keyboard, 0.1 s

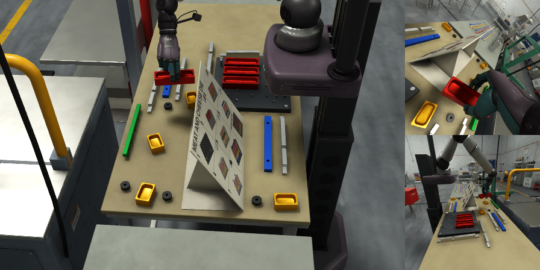R -129 1016 1355, -3 100 0, 7 0 -100, 40, tips 14 19 124, 23 74 125, 7 74 125, -10 43 56, -22 41 51. Base. Camera 2058, -2 70 72, 100 3 0

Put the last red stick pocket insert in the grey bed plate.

> d21 f2 w11 q3 x15
